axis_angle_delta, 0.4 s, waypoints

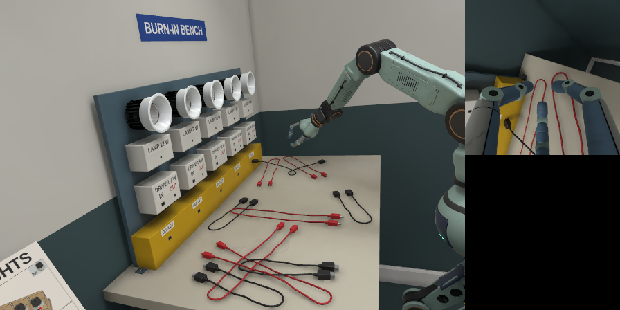R 589 -497 892, 77 -23 -60, -58 18 -80, 34, tips 0 -25 147, 22 12 146, -21 12 146. Base. Camera 195 1047 1298, 41 -87 -27, -91 -39 -13

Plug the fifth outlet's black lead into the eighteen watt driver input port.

position: -2.0 1.9 2.5; rotation: 0.15 0.18 -0.97 21.4; gripper: 3.4; thumb: 0.0 -0.1 0.0; index: 0.0 0.1 0.0; middle: 0.0 0.0 0.0
base: 0.0 0.0 0.0
